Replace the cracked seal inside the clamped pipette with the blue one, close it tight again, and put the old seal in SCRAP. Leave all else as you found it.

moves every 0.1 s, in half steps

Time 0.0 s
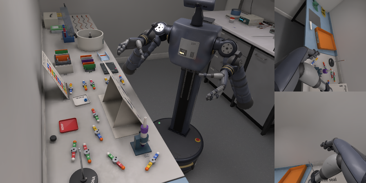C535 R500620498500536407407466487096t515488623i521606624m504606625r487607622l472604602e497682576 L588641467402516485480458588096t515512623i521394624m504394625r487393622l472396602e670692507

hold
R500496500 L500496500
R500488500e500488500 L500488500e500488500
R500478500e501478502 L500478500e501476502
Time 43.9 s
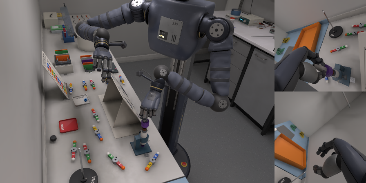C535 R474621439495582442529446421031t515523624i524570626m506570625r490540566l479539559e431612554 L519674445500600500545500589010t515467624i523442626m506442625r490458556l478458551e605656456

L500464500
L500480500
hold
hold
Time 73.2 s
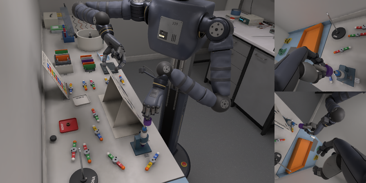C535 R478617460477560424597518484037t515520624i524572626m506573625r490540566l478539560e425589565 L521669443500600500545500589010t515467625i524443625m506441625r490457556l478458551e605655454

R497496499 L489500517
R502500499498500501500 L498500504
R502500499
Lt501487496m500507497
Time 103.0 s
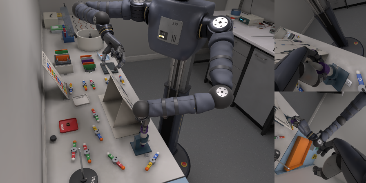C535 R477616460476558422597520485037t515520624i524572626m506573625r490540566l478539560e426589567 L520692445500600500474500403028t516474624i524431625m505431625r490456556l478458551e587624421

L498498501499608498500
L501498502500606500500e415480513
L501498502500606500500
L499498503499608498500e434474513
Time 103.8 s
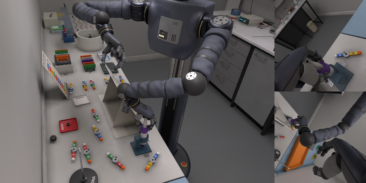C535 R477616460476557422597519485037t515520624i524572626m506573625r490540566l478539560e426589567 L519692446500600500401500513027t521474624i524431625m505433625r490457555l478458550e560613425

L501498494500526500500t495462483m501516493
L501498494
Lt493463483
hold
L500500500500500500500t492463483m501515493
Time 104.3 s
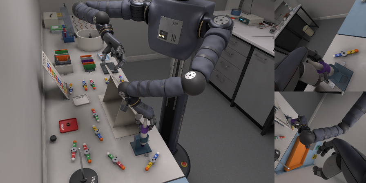C535 R477616460476558422597519485037t515520624i524572626m506573625r490540566l478539560e426589567 L519692446500600501402500519027t521474624i523431625m505433625r490457555l478458550e560613425

hold
Lt491463484
L502500499
L500500500500500500500t490463483
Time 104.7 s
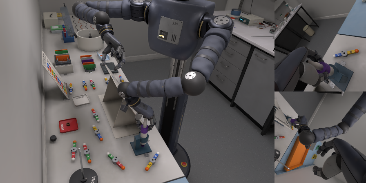C535 R477616460476558422597519485037t515520624i524572626m506573625r490540566l478539560e426589567 L519692446501600501402500519027t521474624i523431625m505433625r490457555l478458550e560613425

hold
Lt489463483
hold
Lt497472490i499516495m501512495
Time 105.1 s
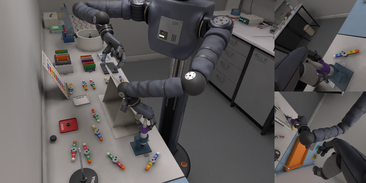C535 R477616460476558422597519485037t515520624i524572626m506573625r490540566l478539560e426589567 L519692446501600501402501517027t517474624i523430625m505433625r490457555l478458550e560613425

L502498499498506501500t498490498i500506499m500504499
L502498496t502501500i500499500m500499500
L501496494t501502500i499498500m500498500
L501494494t500502500i499497500m500496500
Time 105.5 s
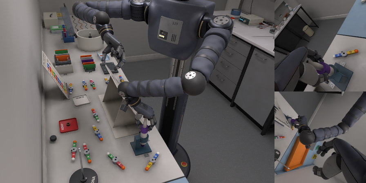C535 R477616460476558422597519485037t515520624i524572626m506573625r490540566l478539560e426589567 L519691445500600500402500520031t519477624i523429625m505431625r490457555l478458550e560612425

L501486497500494500500t500503500i500496500m500496500
L500474500500486500500t498512500i500488500m501487500r500502504l501502502e501478490
L500458500500476500500t497520499i501481500m501481500r500501503l501502505e500462486
L500446500500470500500t497524500i500475500m501475500r500502507l501503505e508462483
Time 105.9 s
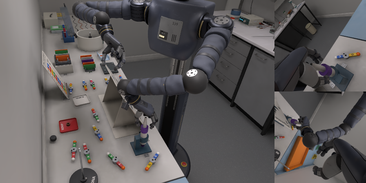C535 R477616460476558422597519485037t515520624i524572626m506573625r490540566l478539560e426589567 L520686445500600500400500510054t517487624i523417626m505419625r490458558l478460552e560608423

L500444500500466500500t498525499i500477499m501475500r500501503l500501506e508462483
L500448500500464500500r500503504e508458483
L500452500499464503500i500494499r500502503e515462483
L503456501498466508500r500501503l501500502e528476481
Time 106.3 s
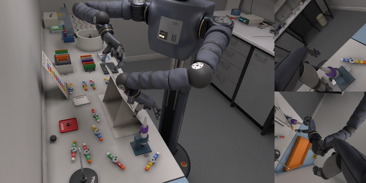C535 R477616460476558422597519485037t515520624i524572626m506573625r490540566l478539560e426589567 L519674445499600499401499483096t515512623i523394624m506394625r490461563l478461558e562600419

L506462501494468513500
L506466501492470517500
L504472502492472520500r500499501
L504476499492474520500r500499501
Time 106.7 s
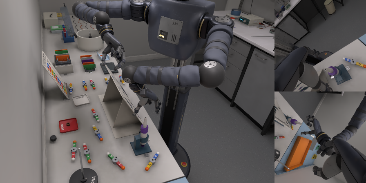C535 R477616460476558422597519485037t515520624i524572626m506573625r490540566l478539560e426589567 L520667445488599493409486462096t516512623i523396625m506394625r490460565l479461559e571596415

L504478499493474522500
L507480500492476524500
L507482500493478526500
L509484499494478528500
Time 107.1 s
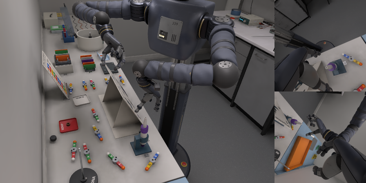C535 R477616460476558422597519485037t515520624i524572626m506573625r490540566l478539560e426589567 L520662444473595483421468447096t516512623i523396625m506394625r490460566l479461559e581594411

L511486498494478528500
L512488497494478528500
L514490496497480528500
L516490494497480528500
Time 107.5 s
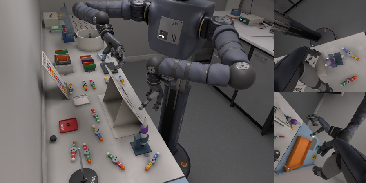C535 R477616460476558422597519485037t515520624i524572626m506573625r490540566l478539560e426589567 L522659443457586474440451437096t516512623i523396625m506394625r490460566l479461559e595594410

L517490493497480528500
L521490491500480529500
L524492486501480531500
L528492484503482529500
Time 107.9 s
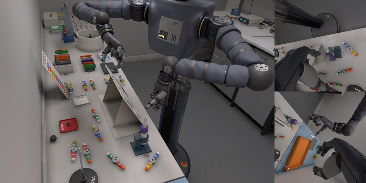C535 R477616460476558422597519485037t515520624i524572626m506573625r490540566l478539560e426589567 L526657441443575466462440430096t516512623i523396625m506394625r490460566l479461559e612595411

L536494481504482528500
L541494475507480529500
L549494470510480527500
L556494465513482523500
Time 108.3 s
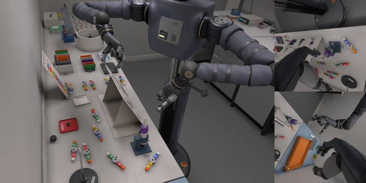C535 R477616460476558422597519485037t515520624i524572626m506573625r490540566l478539560e426589567 L534655435434564461486438423096t516512623i523396625m506394625r490460566l479461559e635594419

L550496467511486517500
L537496473508490509500
L519498485505494504500
L504500495
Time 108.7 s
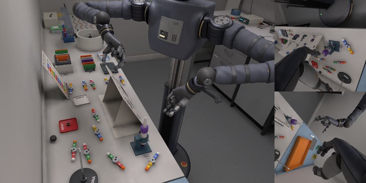C535 R477616460476558422597520485037t515520624i524572626m506573625r490540566l478539560e426589567 L543654430432561459498443418096t516512623i523396625m506394625r490460566l479461559e648590427

hold
hold
hold
hold
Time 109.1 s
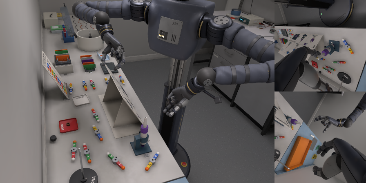C535 R477616460476558422597519485037t515520624i524572626m506573625r490540566l478539560e426589567 L542654429432561459498443418096t516512623i523396625m506394625r490460566l479461559e648590427

hold
hold
hold
hold
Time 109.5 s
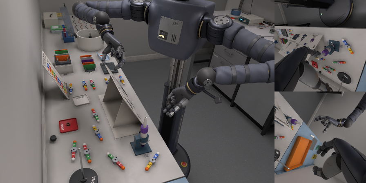C535 R477616460476558422597519485037t515520624i524572626m506573625r490540566l478539560e426589567 L542654430432561459498443418096t516512623i523396625m506394625r490460566l479461559e648590427

hold
hold
hold
hold
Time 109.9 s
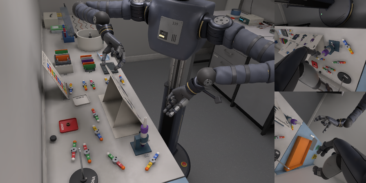C535 R477616460476558422597519485037t515520624i524572626m506573625r490540566l478539560e426589567 L543654430432561459498443418096t516512623i523396625m506394625r490460566l479461559e648590427

hold
hold
hold
hold
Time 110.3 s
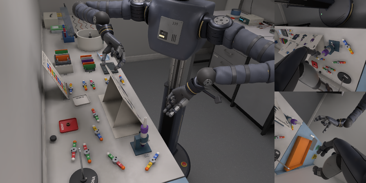C535 R477616460476558422597519485037t515520624i524572626m506573625r490540566l478539560e426589567 L542654430432561459498443418096t516512623i523396625m506394625r490460566l479461559e648590427

done
